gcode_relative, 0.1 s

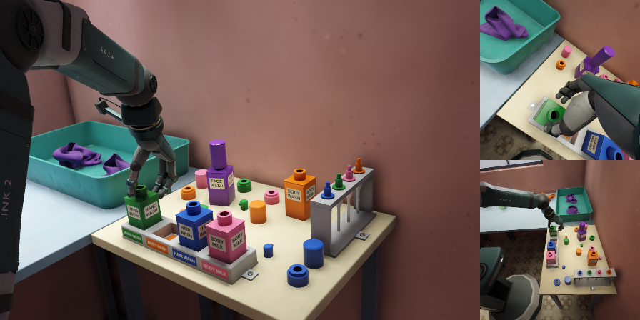R 521 304 898, -38 18 -91, 92 1 -38, 55, tips 15 12 124, 24 82 126, 6 82 125. Base. Camera 7 -395 1269, 71 61 -35, 63 -78 -7

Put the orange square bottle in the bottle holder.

G91 G1 X0.0 Y0.0 Z0.0 A0.0 B0.0 C0.0 S61.4
